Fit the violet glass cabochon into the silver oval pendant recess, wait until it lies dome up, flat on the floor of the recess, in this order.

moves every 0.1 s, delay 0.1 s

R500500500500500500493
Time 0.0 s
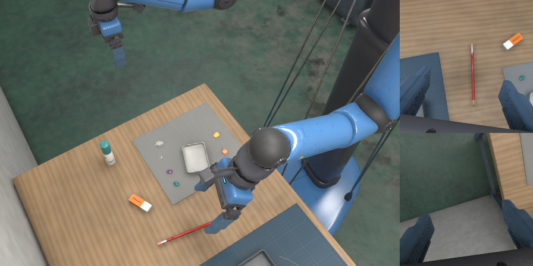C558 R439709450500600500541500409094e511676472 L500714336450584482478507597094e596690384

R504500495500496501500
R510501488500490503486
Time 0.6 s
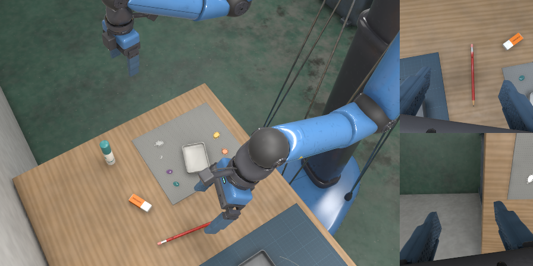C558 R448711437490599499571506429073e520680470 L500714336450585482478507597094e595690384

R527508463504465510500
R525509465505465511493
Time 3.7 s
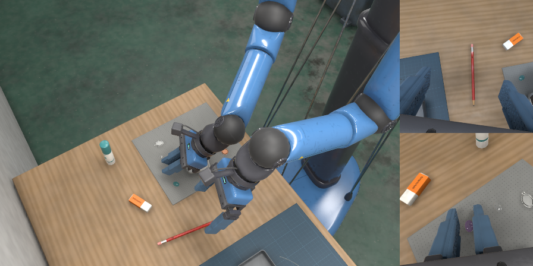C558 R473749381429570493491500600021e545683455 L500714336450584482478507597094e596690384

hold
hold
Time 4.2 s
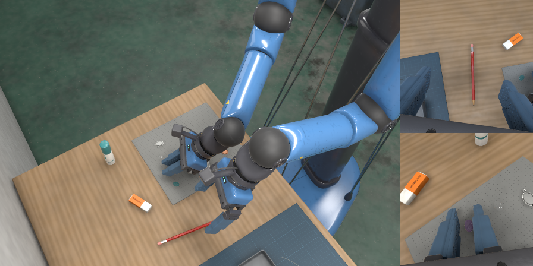C558 R473751380429570494492500600021e544683454 L500714336449584482478507597094e596690384

R500505500
R500505500
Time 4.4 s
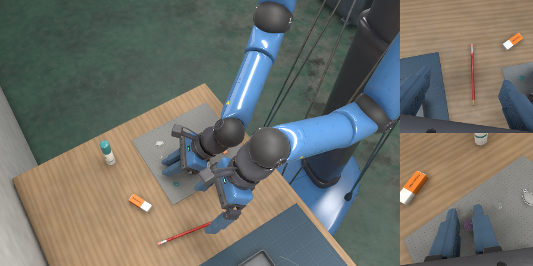C558 R473751381429570495492500600021e544683453 L500714336449584482478507597094e596690384

R500505500
R500504500
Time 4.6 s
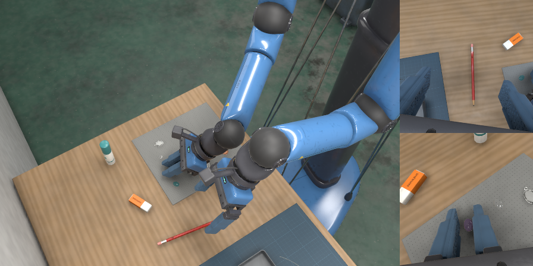C558 R473753380429570495493500600021e544682453 L500714336449584482478507597094e596690384

R500504501
R500500500
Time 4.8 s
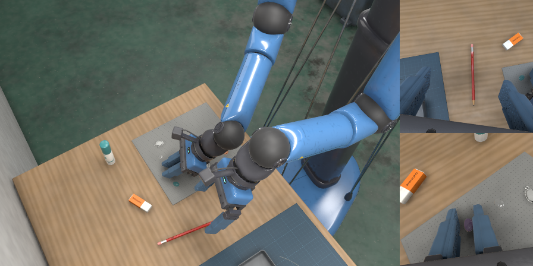C558 R473753380429570495493500600021e544682452 L500714336449584482478507597094e596690384

hold
R500500500
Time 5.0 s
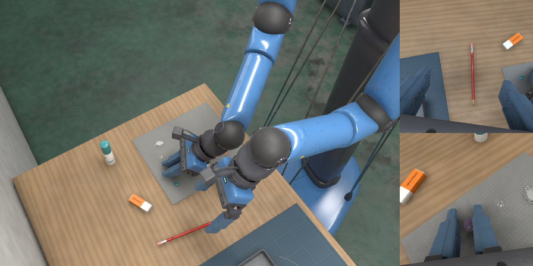C558 R473753380429570495493500600021e544682452 L500714336449584482478507597094e596690384

hold
hold
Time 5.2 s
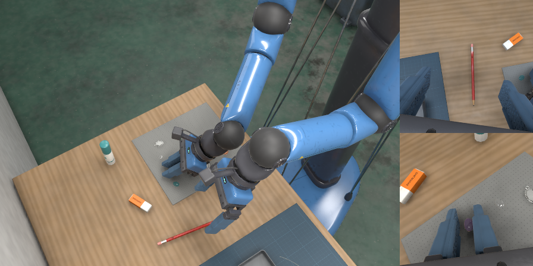C558 R473753380429570495493500600021e544682452 L500714336450585482478507597094e596690384

hold
hold
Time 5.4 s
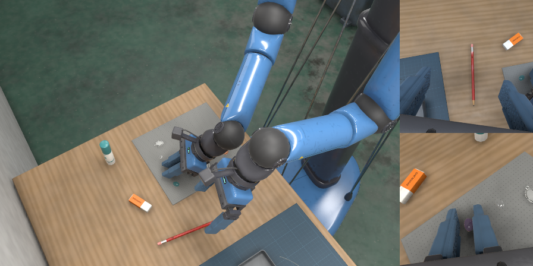C558 R473753380429570495493500600021e544682452 L500714336450584482478507597094e596690384

R500499501500500500497
hold
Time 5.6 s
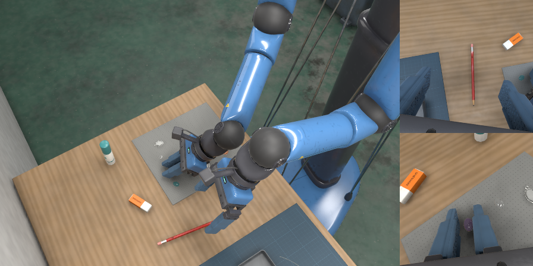C558 R473753380429570495493500600021e544682452 L500714336449584482478507597094e596690384

R500500500
hold
